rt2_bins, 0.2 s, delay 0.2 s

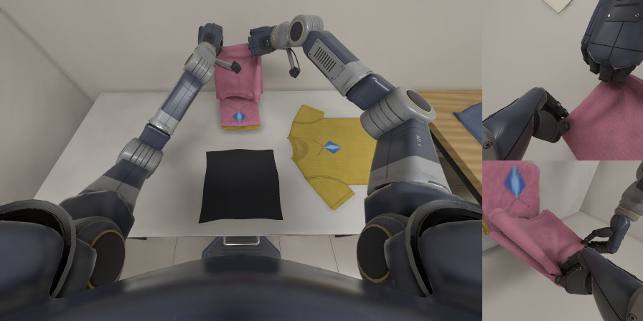R 785 -72 1094, 94 -4 -34, -7 96 -29, 0, tips 20 46 124, 20 63 126, 5 55 127, -12 50 122, -28 52 109. L 782 83 1095, 77 0 -63, -62 17 -76, 0, tips 14 -35 124, 22 -50 126, 2 -50 126, -13 -47 122, -28 -49 109. Base. Head 0 60. Camera 102 0 1409, 50 0 -87, 0 -100 0

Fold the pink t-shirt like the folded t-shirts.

0 142 128 126 115 119 135 255 128 128 128 128 128 128 128 128 128 128 128 128 128 128 128 141 128 126 128 127 127 255 128 128 128 128 128 128 128 128 128 128 128 128 128 128 128 128 128 128 128 128
